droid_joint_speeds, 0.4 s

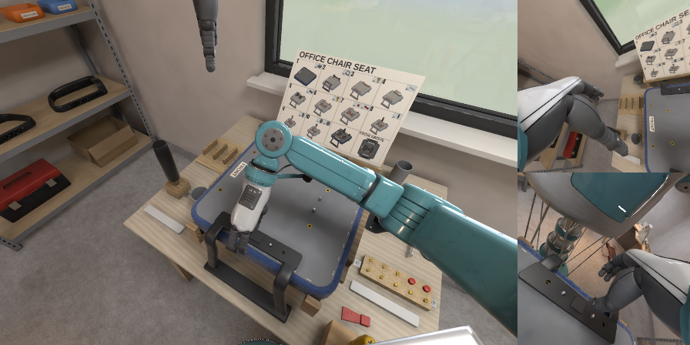R joints 53 17 -57 93 90 -96 -75, 349 -21 281, -1 6 -100, -78 63 4, 48, tips 15 16 125, 24 78 125, 7 78 125. L joints 125 9 -99 73 87 -78 64, 561 14 590, 0 0 -100, -100 0 0, 96, tips 15 12 123, 21 -106 124, 4 -106 125. Torso joints 391. Base. Camera 120 -11 745, 66 -9 -75, -14 -99 0

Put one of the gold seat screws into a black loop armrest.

[-0.03, 0.08, 0.11, 0.11, 0.13, 0.00, 0.11, 0.62, -0.001, 0.017, 0.001, -0.003, -0.018, 0.000, 0.001, -0.019, 0.001, 0.00, 0.00, 0.00, 0.00, 0.00, 0.00, 0.00, 0.00, 0.000, 0.000, 0.000, 0.000, 0.000, 0.000, 0.000, 0.000, 0.000, 0.000, 0.000, 0.000, 0.000]
